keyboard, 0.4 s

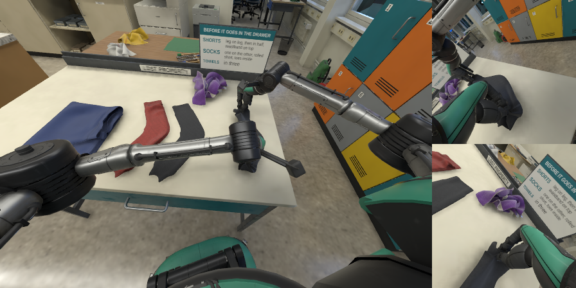R 136 397 515, 1 100 -1, -41 1 91, 0, tips 17 40 125, 23 52 126, 8 50 126, -13 48 121, -28 49 109. L 131 396 244, 0 100 0, -52 0 -85, 0, tips 12 -45 124, 21 -51 126, 3 -53 127, -13 -47 122, -28 -48 109. Base. Head -17 41. Camera 1225, 5 79 62, 100 -6 0

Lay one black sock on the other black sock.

R> a22 r35 w2 k1 L> a22 r35 w2
